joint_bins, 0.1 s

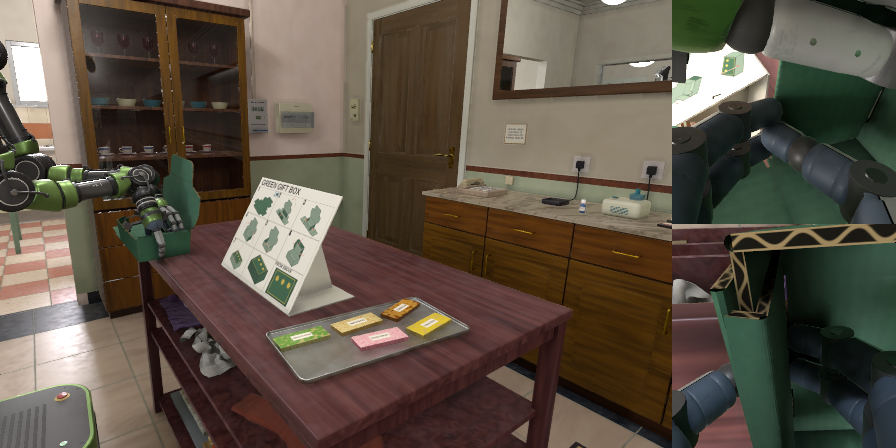R joints -23 2 91 -38 -96 -74, 483 -123 21, 14 7 -99, -12 99 5, 6, tips 0 -14 143, 12 10 145, -12 9 146. L joints -21 10 81 19 -77 -55, 544 -104 83, 25 -86 -44, -10 43 -90, 0, tips 0 -4 141, 12 -10 148, -12 -10 149. Torso joints 694. Base. Camera 252 -1503 431, 54 81 -24, 84 -55 1

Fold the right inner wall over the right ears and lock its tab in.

128 128 128 128 128 128 7 128 127 129 128 128 128 128 129 129 128 128 128 128 128 128 0 128 129 129 128 127 129 128 127 129 128 128 128 128
